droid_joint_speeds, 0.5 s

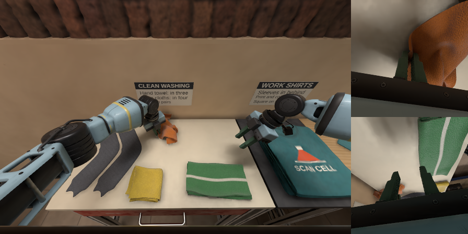R joints 106 61 -105 101 109 -61 -58, 465 -268 961, 1 43 -90, -100 -1 -1, 40. L joints 85 9 -83 45 75 -72 -111, 615 100 834, 6 -9 -99, 54 -83 11, 8. Torso joints 484. Base. Head 0 44. Camera 138 0 1411, 72 0 -69, 0 -100 0

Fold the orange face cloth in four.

[0.00, 0.00, 0.00, 0.00, 0.00, 0.00, 0.00, 0.63, 0.00, 0.02, 0.00, 0.05, -0.01, 0.01, 0.03, 0.97, 0.000, 0.000, 0.000, 0.000, 0.00, 0.00]
